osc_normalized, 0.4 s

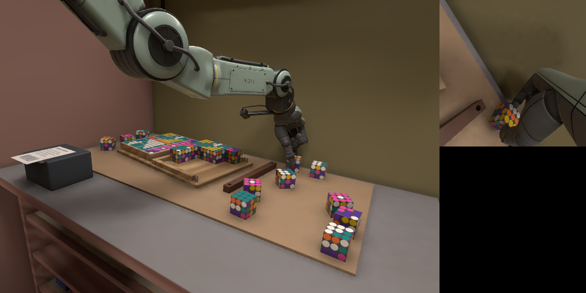R 729 -411 46, -4 -34 -94, 99 -12 0, 23, tips 19 27 149, 20 86 150, 8 53 89, -13 48 79. Base. Camera -70 -377 296, 93 23 -28, 25 -97 4

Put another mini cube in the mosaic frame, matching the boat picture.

[0.002, -0.001, -0.005, 0.000, 0.000, 0.000, 0.89, 0.007, 0.046, -0.011, 0.005, -0.056, -0.011, 0.000, 0.000, -0.020, 0.000, -0.001, -0.014, 0.000, 0.000, 0.000]
